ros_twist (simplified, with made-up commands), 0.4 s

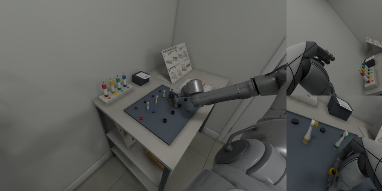R 535 -540 16, 5 9 -99, 98 -21 3, 6, tips 17 35 122, 18 67 124, 7 47 75, -11 44 66. L 561 224 369, 42 -51 -75, -44 61 -66, 104, tips 9 10 133, 25 -112 135, 6 -113 135, -11 -113 131. Base. Head -32 37. Camera 128 -48 550, 67 -42 -61, -53 -85 0

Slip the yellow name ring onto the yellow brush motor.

right_twist: {linear: {x: 0.028, y: 0.027, z: 0.101}, angular: {x: 0.00, y: 0.00, z: 0.00}}
right_gripper: {position: 0.003}
right_thumb: {thumb_x: 0.000, thumb_y: 0.000, thumb_z: 0.000}
right_index: {index_x: 0.000, index_y: 0.000, index_z: 0.000}
right_middle: {middle_x: 0.000, middle_y: 0.000, middle_z: 0.000}
right_ring: {ring_x: 0.000, ring_y: 0.000, ring_z: 0.000}
left_twist: {linear: {x: -0.001, y: 0.000, z: 0.000}, angular: {x: 0.00, y: 0.00, z: 0.00}}
left_gripper: {position: 0.104}
left_thumb: {thumb_x: 0.000, thumb_y: 0.000, thumb_z: 0.000}
left_index: {index_x: 0.000, index_y: 0.000, index_z: 0.000}
left_middle: {middle_x: 0.000, middle_y: 0.000, middle_z: 0.000}
left_ring: {ring_x: 0.000, ring_y: 0.000, ring_z: 0.000}
cmd_vel: {linear: {x: 0.000, y: 0.000}, angular: {z: 0.000}}
head: {pan: 0.00, tilt: 0.00}
